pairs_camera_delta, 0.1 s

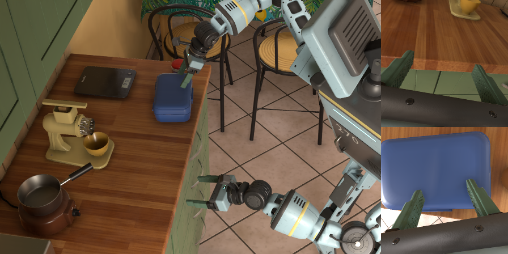R -30 -181 2151, -41 69 59, -13 -69 71, 66. L 18 201 1832, -88 -1 48, 36 -67 65, 90. Camera 1484, -4 -71 -70

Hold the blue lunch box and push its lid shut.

R: position x=+6 y=-37 z=-37 rotation rx=-0.1 ry=-0.1 rz=+0.1 grip=+24 | L: position x=+1 y=+0 z=-1
